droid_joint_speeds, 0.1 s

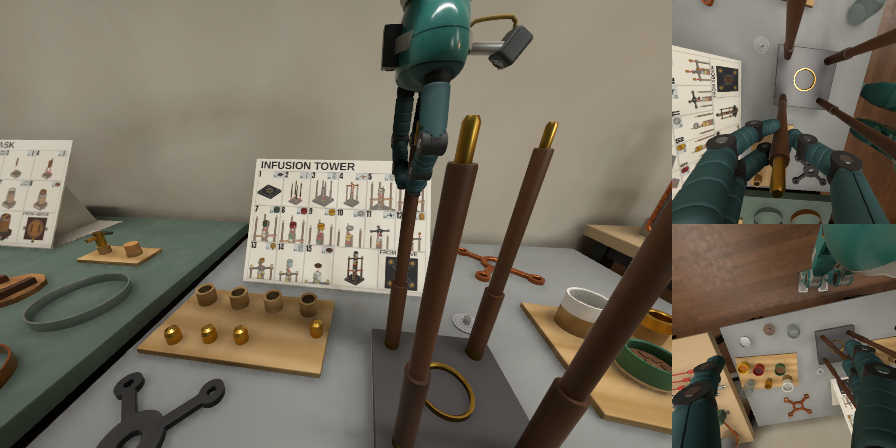R joints 21 124 20 127 -45 92 137, 249 -303 1164, 0 -1 -100, 0 100 -1, 126, tips 0 -75 146, 12 74 147, -12 74 147. L joints 102 36 -74 88 -81 91 -95, 456 8 1024, 0 0 -100, -98 -20 0, 0, tips 0 11 145, 12 -12 147, -12 1 141. Torso joints 482. Base. Head 15 23. Camera 197 25 1074, 89 24 -39, 27 -96 0

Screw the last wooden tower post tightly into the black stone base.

[0.02, -0.01, 0.00, 0.01, 0.00, 0.01, 0.02, 0.00, 0.000, 0.000, 0.000, 0.000, 0.000, 0.000, 0.000, 0.000, 0.000, -0.08, 0.01, 0.12, 0.03, -0.07, 0.08, -2.14, 1.00, 0.000, 0.000, 0.000, 0.000, 0.000, 0.000, 0.000, 0.000, 0.000, 0.000, 0.000, 0.000, 0.00, 0.00, 0.00]
